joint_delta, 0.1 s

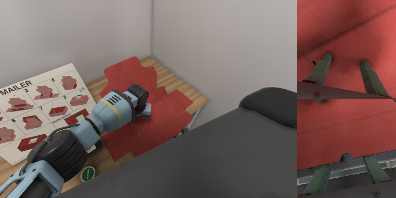R joints -17 28 -16 130 -5 -44 25, 300 -225 -11, 69 16 -71, 22 -98 -1, 60. L joints 78 -16 -83 48 57 -81 37, 463 -132 15, 1 0 -100, -47 -88 0, 56. Torso joints 464. Base. Head -25 52. Camera 144 -31 614, 56 -26 -79, -42 -91 0

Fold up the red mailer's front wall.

R496506508525503494501500 L496495496485496509497501 B500500500 E500500
